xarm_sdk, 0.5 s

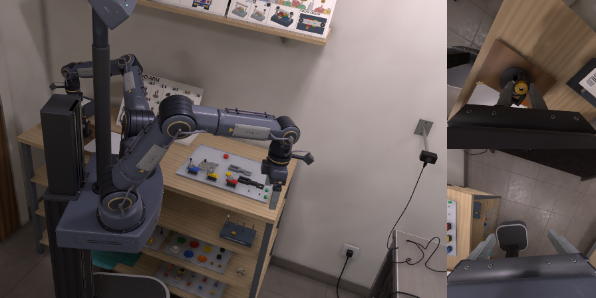R 527 -188 359, 0 0 -100, 0 -100 0, 110. L -317 608 121, 0 0 -100, -16 99 0, 34. Base. Camera 272 -1218 1136, 7 85 -52, 99 -1 13
right.set_servo_cartesian([527.4, -188.3, 359.5, 179.9, 0.0, -0.1])
right.set_gripper_position(850)
left.set_servo_cartesian([-316.8, 608.2, 121.5, -179.8, -0.1, -170.8])
left.set_gripper_position(262)
base.move(0.0, 0.0, 0.0)

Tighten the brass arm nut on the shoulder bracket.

right.set_servo_cartesian([527.3, -188.3, 359.7, 180.0, 0.0, -0.1])
left.set_servo_cartesian([-316.5, 608.2, 121.3, -180.2, -0.1, -111.2])
base.move(0.1, -0.1, 0.0)
